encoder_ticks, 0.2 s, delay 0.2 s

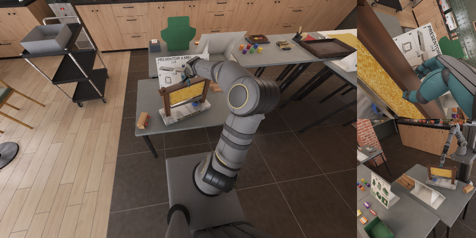R joints 34 25 43 97 -35 28 4, 583 8 276, 8 -22 -97, 95 31 1, 34, tips 13 15 105, 18 62 105, 4 62 105. Torso joints 572. Base. Camera 9 148 771, 54 -8 -84, -15 -99 0
2439,2328,2535,3153,1645,2364,2092,34,13,15,105,18,62,105,4,62,105,572,0,0,2048

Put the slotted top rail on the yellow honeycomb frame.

2441,2327,2536,3155,1646,2363,2090,37,13,14,105,18,64,105,4,64,106,572,0,0,2048
